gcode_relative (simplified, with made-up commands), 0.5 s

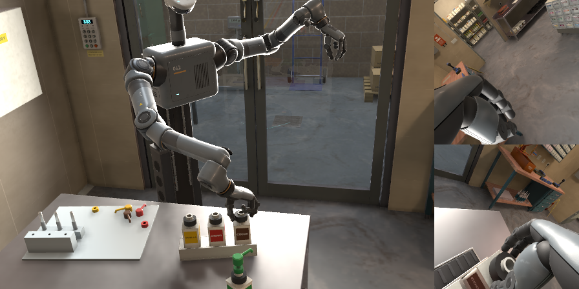R 682 -182 1026, -1 1 -100, 17 99 1, 49, tips 17 14 124, 27 80 125, 6 79 125, -13 40 67. L 427 539 1378, 0 0 -100, -90 -44 0, 5, tips 17 -36 124, 24 -57 125, 6 -57 125, -13 -40 67. Base. Camera 1709 -929 1906, -75 49 -43, 57 82 -7

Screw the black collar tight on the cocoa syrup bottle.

T1 G91 G1 X0.8 Y-0.5 Z-0.5 A0.0 B0.0 C0.0 S47.6
T1 M100 (thumb) 0.0 1.8 0.0
T1 M100 (index) 0.3 -2.6 0.0
T1 M100 (middle) 0.0 -2.0 0.0
T2 G91 G1 X0.0 Y0.0 Z0.0 A0.0 B0.0 C0.0 S4.9
